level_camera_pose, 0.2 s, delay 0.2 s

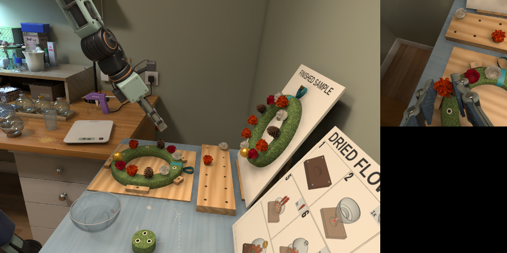R -78 314 744, 50 82 28, 48 1 -88, 28. Camera 410, 3 40 92, 100 -7 0
R481579436550582528548501412028

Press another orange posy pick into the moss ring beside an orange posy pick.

R476583435550582527547500412017
